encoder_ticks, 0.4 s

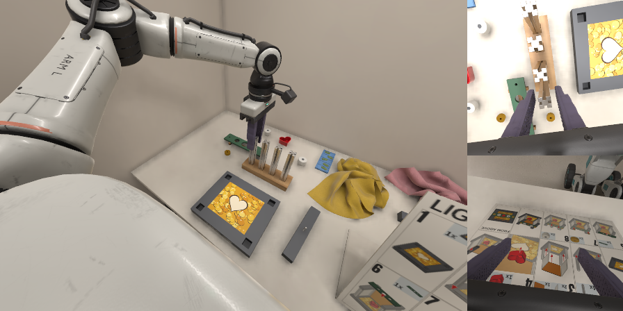R joints -14 112 28 117 -65 91 -145, 353 -367 217, 0 0 -100, 0 100 0, 128. L joints 118 37 -123 86 113 -77 130, 520 237 131, 0 0 -100, -100 1 0, 38. Torso joints 317. Base. Head 36 45. Camera 136 48 489, 57 42 -71, 59 -81 0
1892,3325,2366,3377,1310,3087,401,128,3386,2465,645,3030,3338,1176,3528,38,317,0,0,2048,2458,2561

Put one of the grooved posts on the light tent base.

1892,3326,2366,3377,1310,3087,401,128,3379,2465,644,3031,3334,1182,3529,0,317,0,0,2048,2456,2560
